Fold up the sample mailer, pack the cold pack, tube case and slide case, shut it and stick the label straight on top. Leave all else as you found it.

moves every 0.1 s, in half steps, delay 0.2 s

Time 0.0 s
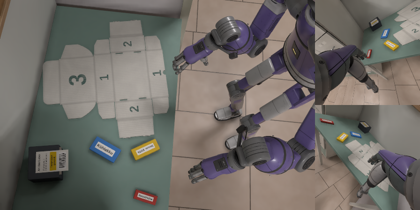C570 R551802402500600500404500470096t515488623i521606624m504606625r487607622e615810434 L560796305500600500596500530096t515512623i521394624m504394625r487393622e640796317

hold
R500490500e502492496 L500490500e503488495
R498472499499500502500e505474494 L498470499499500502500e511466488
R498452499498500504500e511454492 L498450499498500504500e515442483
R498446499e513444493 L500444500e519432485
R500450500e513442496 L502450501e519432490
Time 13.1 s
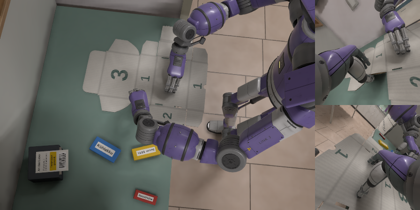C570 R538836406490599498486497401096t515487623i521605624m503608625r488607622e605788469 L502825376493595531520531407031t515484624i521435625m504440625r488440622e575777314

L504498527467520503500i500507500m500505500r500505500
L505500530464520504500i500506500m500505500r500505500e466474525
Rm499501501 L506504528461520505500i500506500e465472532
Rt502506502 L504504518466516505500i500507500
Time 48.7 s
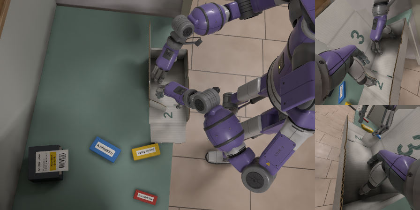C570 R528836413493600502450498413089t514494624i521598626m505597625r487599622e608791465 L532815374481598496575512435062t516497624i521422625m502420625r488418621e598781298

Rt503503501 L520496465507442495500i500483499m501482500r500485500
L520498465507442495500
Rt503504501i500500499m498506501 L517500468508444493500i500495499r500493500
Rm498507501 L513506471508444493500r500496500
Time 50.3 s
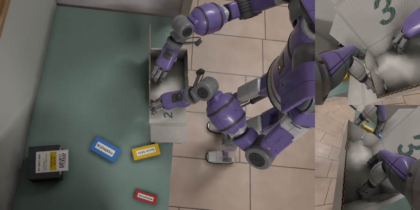C570 R528836413493600503450499413090t515495624i521599625m504599625r487599622e607791465 L529826373493600499599507509096t513511623i520395625m504394625r488393622e608795319

Rt503505501 L504500570502508501500t505502500
L501500546t505504499i503497499
L499502515
Li500499499
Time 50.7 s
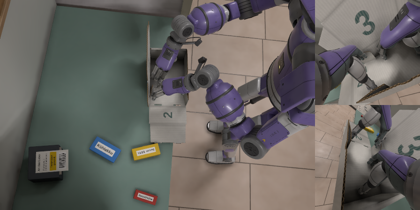C570 R528836413493600503450499413089t515495624i521598625m504599625r487599622e607791465 L531826386493600500600507503096t516511623i521395625m504395626r488393622e605796328

Rm499504501 L498502490t503503499m500498499
Ri500501500 L495502453501496498500t502503499
L495502410500494500500e519488429
Rm500504501 L502500388500498509500t499502499e539480399
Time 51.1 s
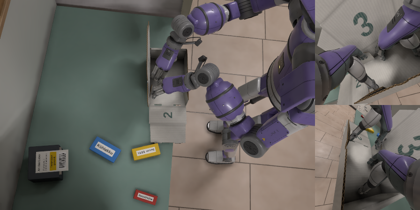C570 R528836413493600503450499413089t515495624i521598625m504599625r487599622e607791465 L531826386492600500600508503096t519512623i521398625m504394625r488393622e605797329

L513498389500506522500e560470385
Rt503505501 L525496400500512534500t497499500
R504520502 L530494412499516540500t498498501m500501501
L521496448500514530500
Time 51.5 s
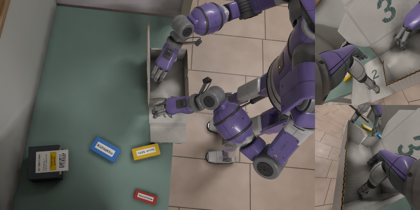C570 R528836413493600503450499413090t515494624i521599625m504599625r487599622e607791465 L532826363482598500598518502096t519514622i521399626m504393625r488393622e613793310

L507500483
Rm500503501 L498502499t498500500
Rt503505501
hold
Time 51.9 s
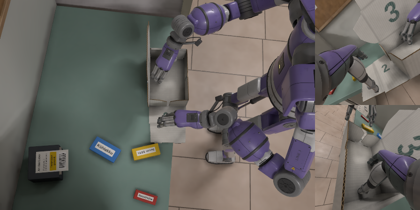C570 R528836413493600503450499413090t515495624i521599625m504599625r487599622e607791465 L535824354465594502594535495096t517512623i521399626m504394626r488393622e626785295

hold
L518510482501508519500t500495502i500502500m500505500r500506500
L537516468504516536500t500490502i500502500m500510500r500510500
Rt502506501 L541520469505516534500t500491501r500505500
L526516480503512524500m500504499r500505500e582496525
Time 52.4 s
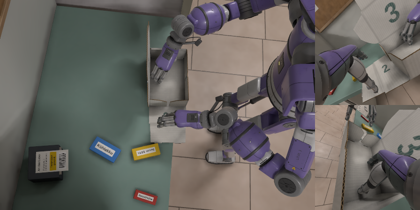C570 R528836413493600503450499413090t516495624i521599625m504599625r487599622e607791465 L536825353461592503592539494096t515511623i521400626m504395626r488395622e629784295

L516514486503508520500m500502499e579508548
Rm499502501 L513508489505506521500i501495498m500501500e583518579
Rt502506501m499502501 L512508486505506521500t500492501i500496499m500503500e594532639
L515530483499506511500t500500501i500495498m500500501e579536672
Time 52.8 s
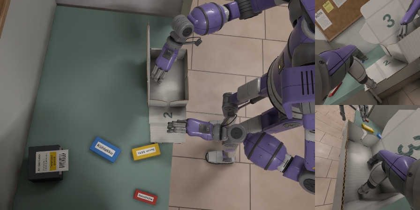C570 R528836413493600503450499413090t515495624i521599625m504599625r487599622e607791465 L542827348443582510581558486083t515502624i520405627m504403625r488403622e648782298

Rt502506501 L508556489t500501500i500497498m500499500e531532653
L480550499i500497498m500499500e484530591
Rm500501501 L451522504e456526511
L450508501e455516465
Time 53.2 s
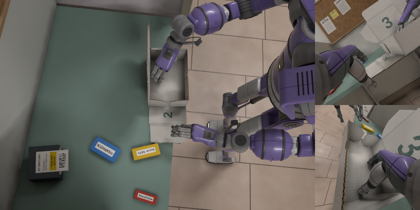C570 R528836413493600503450499413089t515495624i521599625m504600625r487599622e607791465 L545834345437577513575564484081t515501625i520404627m504404626r488404622e662788328

L471500499
Lt500492501m500502500
Lt501481501i500502500m500506500r500502500
Rm500501501 L497500501t501471500i500508502m500509500
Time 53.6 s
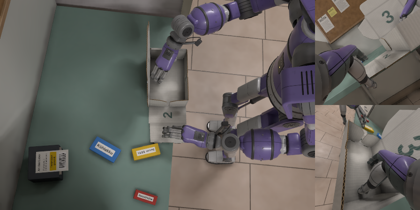C570 R528836413493600503450499413090t515495624i521599625m504599625r487599622e607791465 L537836345437576513575565484083t515503624i520405627m504404625r488404622e654792327

Lt501479500i500505501m500506500
Lt500516499i501494497m500494500r500498500
Rm501500501 Lt499528498m500492500r500498500
Rt501506501 Lt500530496
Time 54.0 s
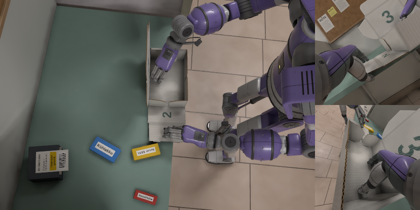C570 R528836413493600503450499413089t516495624i521599625m503600625r487599622e607791465 L537836345437576513575564484053t516480625i520412629m504412625r488405622e654792327

Lt500509498
Rm502499501 Lt500498500
Rt500505502m502499502 L496478498504502502500
R504522502 L492440494510504503500t500496501
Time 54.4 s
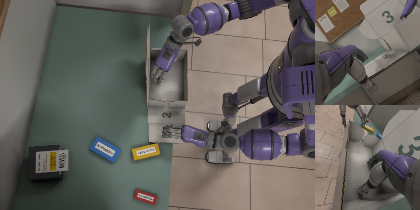C570 R528836413493600503450499413089t516495624i521599625m503600625r487599622e607791464 L537836345437576513575565484089t515509623i521404625m504404625r488404622e654792327

Rt500505501 L490410497513502505500e476456356
Rt499502501i500499501m501500501 L493400510513496505500e467452377
Rt499507501i500495501m500498500 L494404529510490503500t499497501e460464416
R507524504502498496500t499514502i500491502m501497500 L493408544506490501500t499496501
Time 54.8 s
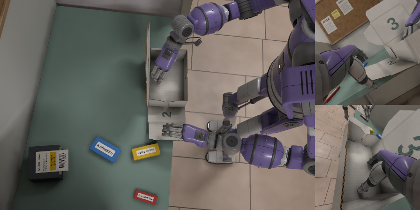C570 R528836413493600503450499414089t516496625i521599625m504599626r487599622e607791464 L536825345435574518573567487086t516505624i521404625m504404625r488404622e652787308

Rt500521501i500487501m501494500 L495420558505490498500t499495501
Rt500525501i500485501m501493500 L496430572505490496500
L494450585504490488500t500495501
Rt501520500i500491501 L490472596503488481500
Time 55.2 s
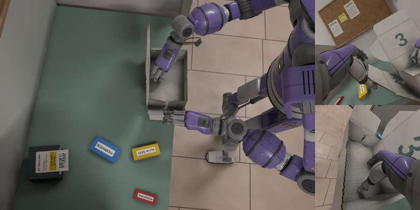C570 R528836413493600503450499414086t515496625i520597626m504598625r487599622e607791464 L535806353434573518573568496085t515504624i521404625m504404625r488404622e643782296

Rt501511500i500496501m500501500 L485494598504488471500e430560596
Rt501504500i501499500m500503500 L481516589503490459500t501498500
Rt501500500i501501500m500504500 L479530570504494450500
Rt501497500i501502500 L482536552504496445500t503500500
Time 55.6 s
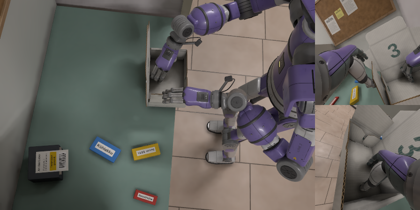C570 R528835413493600504450500413073t514505626i520593626m504592625r487599622e607791464 L534799372442580515582558505082t514501625i521404625m504404625r488404622e631793311

Rt501496500i501504500m500503500 L484534535503498447500t506501500
R504526505t500495500 L485532519504498448500t506502500e426500538
Ri501505499 L502528510503498454500t506503500e436494514
Rt501494499i500504499 L532520508499496468500e474496507
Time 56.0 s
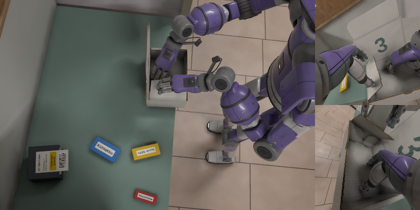C570 R528835413493600503450499413075t515504626i520591626m504596625r487599622e607791464 L532807384475596515597524508080t512499625i521404625m504404625r488404622e615798328

Rm500501500 L553518507493496492500t504503500
Rt500495499i500503500 L554520505492496523500
L543524500494498542500t499501500
Rt500494499 L528522499496500547500t497500500i500503501
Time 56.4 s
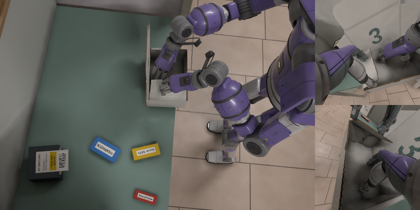C570 R527835412494600504450500413079t515502625i521595626m504597625r487599622e606791464 L538811385496599514599502510083t517502625i521402625m504404625r488404622e609798330

L507522504497500546500i500504501
L486524513496500543500e527496483
L476524519495508522500t499500500i500504501e495498493
L476526521492518489500e462500498
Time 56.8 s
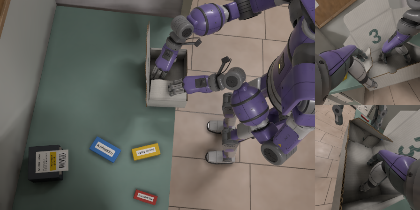C570 R528835412493600503450500413080t514502625i520595626m504598625r487599622e607791464 L543815385466593510594533511084t516502625i521402625m504404625r488404622e625797323

L479526518489522465500i501501500e441500505
L482526513486520457500e433498512
L487524511481520459500e432496519
L490520511473522466500t500498500i500498500
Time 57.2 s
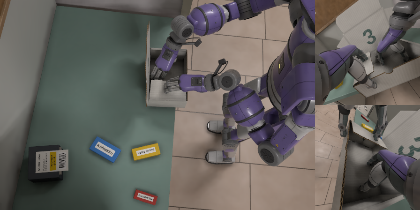C570 R528835412493600503450500413080t514502625i520595626m504598625r487599622e607791464 L539820389468594508595532500084t515503624i520406626m504404625r488404622e619797322

L493518505467524469500
L495520497464524470500t500498500
L496524487466524471500
L497526476466526471500t499498500r500502501
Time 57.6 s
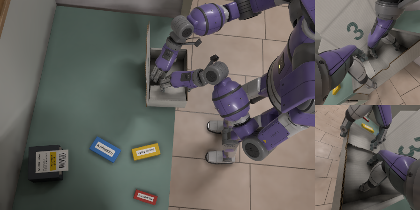C570 R528835412493600503450500413080t514502625i520595626m504598625r487599622e607791464 L538824390493600493598505482084t516503624i521404626m504404625r488402621e605796327

L500524470471530478500
L504518471481538488500t498497500r499503501
L506514471490544497500t497496501
L508510472495548502500
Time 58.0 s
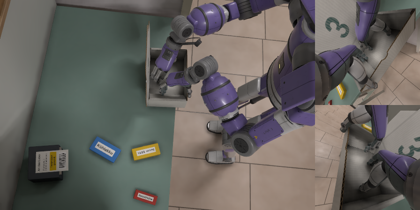C570 R528835412494600504450500413080t514502625i521596626m504598625r487599622e606791464 L539828386508595469592481465085t517504624i521404626m504404625r488402622e595793329

L506510476495548506500t496497501r499504500
L498512478492548511500
L488512480488546514500r500504500
L483512480487546516500
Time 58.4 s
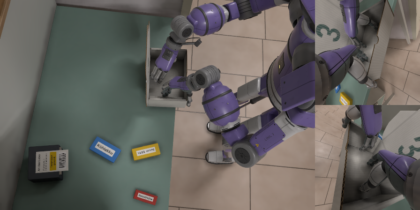C570 R528835412493600503450500413080t514502625i521596626m504598625r487599622e607791464 L541830381495593463575479437083t516502625i521404626m504404625r487402622e595791318

L481506481488546519500t496497500
L475496478489544521500e489468447
L471488478492544523500t499497500i500501500m500502500e487462446
L473486479492544523500t501494501i500503500m500503500r500502500
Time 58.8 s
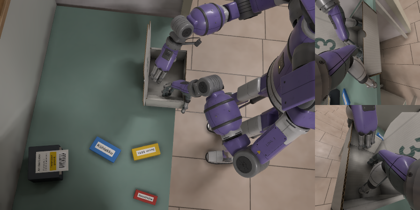C570 R527836413493600503450499413088t514496624i520599625m503599625r487599622e607791464 L538831377471587460553480417083t515502625i521404626m504403625r487405621e594786308

L480488483494536520500t502502500i500501500m500501500r500498500
L489494492497518510500
L495498497
Li499502500
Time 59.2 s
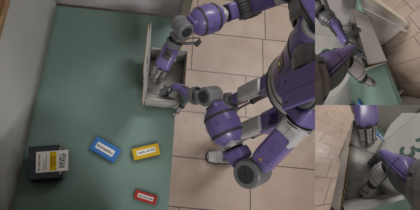C570 R527836413493600503450499413089t514496624i520599625m503599625r487599622e607791464 L532828373447578467529481406078t514498625i521403625m504405625r487406622e593779298

hold
R507524504 L492504498501508503500t500496500i499501500m500506500r500506500
R507528504 L480506499502520510500t500490499m500511500r500511500
R507530504 L471510499502530514500t500490499m500512500r500512500
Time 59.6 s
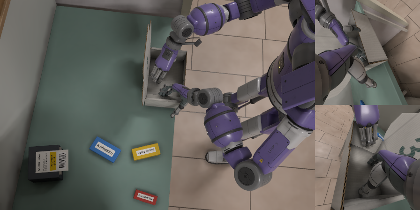C570 R527836413493600503450499413090t514495624i520599625m503599625r487599622e607791464 L531827373445577469527481406083t515501625i521402625m504405625r487404622e592778298

L467512499502534514500t500490499m500498500r500512500
L465512498502536514500t500489500r500512500
L465510498502536514500t500488500r500512500
L472508501503526508500t500489500r500512500
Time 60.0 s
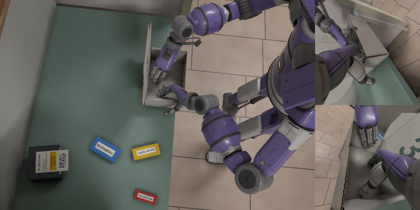C570 R527836413493600503450499414090t514494624i520599625m503599625r487599622e607791464 L527829373434573481511484402068t515491624i521403625m504412625r487417622e591775294

L482506504508512497500t500491500r500498500
L490506506510504489500t500492500
L494506508511500488500t500493500
L495504506508500489500t500493500
